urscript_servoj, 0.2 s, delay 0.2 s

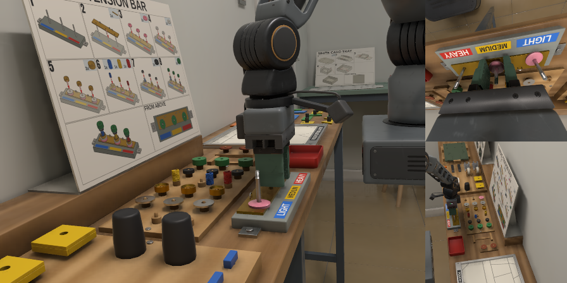R joints -55 32 111 0 38 56, 305 350 35, -1 -1 -100, 2 100 -1, 29. Torso joints 483. Camera 182 906 202, 36 -91 -19, -93 -35 -8
servoj([-0.9595, 0.5507, 1.9319, 0.0015, 0.6698, 0.9764])
rq_move(177)
set_torso([0.483])

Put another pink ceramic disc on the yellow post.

servoj([-0.9579, 0.5737, 1.9346, 0.0013, 0.6420, 0.9749])
rq_move(150)
